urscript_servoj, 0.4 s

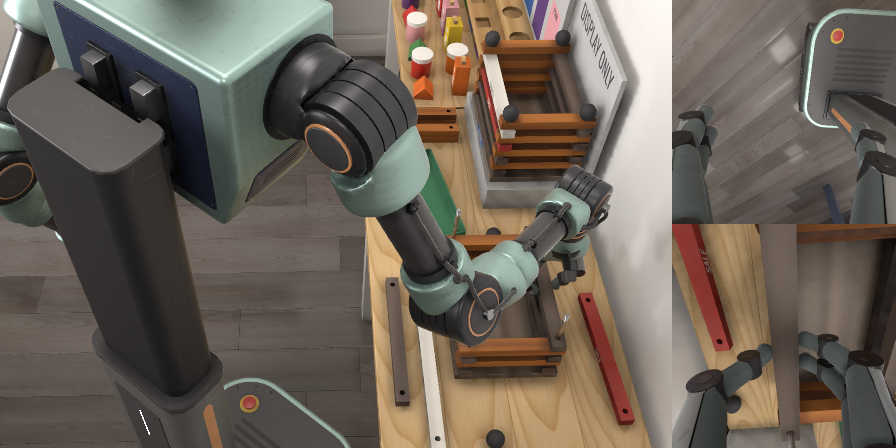R joints 5 24 83 25 -89 -133, 437 -392 905, -1 2 -100, -65 76 3, 23, tips 0 -19 145, 12 21 147, -12 21 146. L joints -41 8 68 13 -27 84, 0 300 677, 0 0 -100, 0 -100 0, 126, tips 0 75 145, 12 -74 147, -12 -74 147. Torso joints 916. Base. Camera -432 -610 2044, 50 40 -77, 63 -78 1
servoj([0.0904, 0.4172, 1.4406, 0.4357, -1.5572, -2.3259]) # right
rq_move(209) # right
set_thumb([0.000, -0.019, 0.145]) # right
set_index([0.012, 0.021, 0.147]) # right
set_middle([-0.012, 0.021, 0.146]) # right
servoj([-0.7155, 0.1343, 1.1814, 0.2217, -0.4724, 1.4609]) # left
rq_move(0) # left
set_thumb([0.000, 0.075, 0.145]) # left
set_index([0.012, -0.074, 0.147]) # left
set_middle([-0.012, -0.074, 0.147]) # left
set_torso([0.916])
set_base([0.000, 0.000, 0.0000])

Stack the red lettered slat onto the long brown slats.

servoj([0.1063, 0.4487, 1.4901, 0.4668, -1.6194, -2.3067]) # right
rq_move(171) # right
set_thumb([0.000, -0.030, 0.145]) # right
set_index([0.012, 0.030, 0.147]) # right
set_middle([-0.012, 0.029, 0.146]) # right
set_base([0.000, 0.000, -0.0001])
